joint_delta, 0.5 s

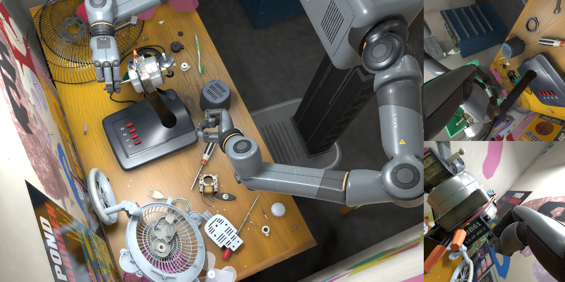R joints 56 22 -25 38 -64 68 87, 706 -14 385, 18 61 -77, 8 77 63, 0, tips 17 41 122, 24 50 124, 6 51 123, -14 43 56. L joints 46 85 -71 109 -27 39 -1, 519 140 333, 70 -55 -45, 70 65 29, 0, tips 17 -38 107, 24 -51 109, 6 -45 65, -13 -42 58. Torso joints 769. Base. Camera 675 587 1384, -16 -35 -93, -94 33 4

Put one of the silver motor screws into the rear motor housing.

R501504501505501500504500t505528485i499488495m500491495r500500500 L590421548368416730275500t501498499i500503498m500501501r500500500
